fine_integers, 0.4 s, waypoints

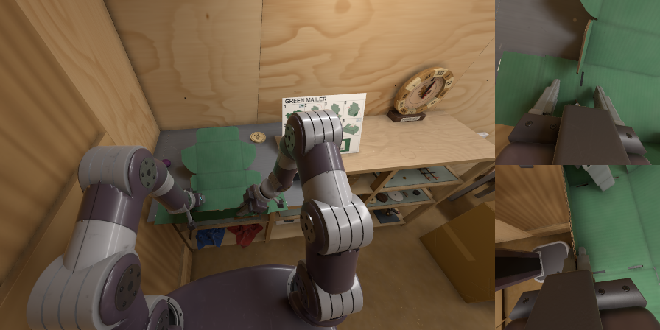R 371 -56 947, 3 61 -79, 100 -7 -1, 7. L 470 126 929, 54 -4 -84, -7 -100 0, 66. Base. Camera 20 -15 1614, 65 -13 -75, -19 -98 0
37143,-5603,94715,-19160,-17820,-6390,705,46955,12642,92911,29929,-1075,8810,6647,0,0,0

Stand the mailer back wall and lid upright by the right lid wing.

37151,-5574,94723,-19102,-17765,-6425,2,46968,12462,91994,29928,-1071,8810,6647,-9,-7,-1
